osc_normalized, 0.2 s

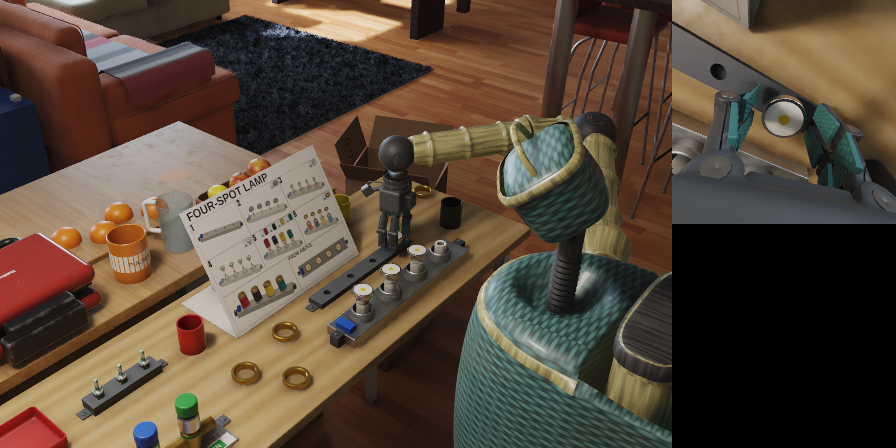R 621 -321 48, -1 -1 -100, 22 -97 0, 65. Base. Camera -328 1011 1120, 55 -64 -54, -76 -65 -1

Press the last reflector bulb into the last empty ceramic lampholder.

[-0.001, 0.001, -0.004, 0.000, -0.008, 0.007, -0.16, 0.000, 0.000, 0.000]
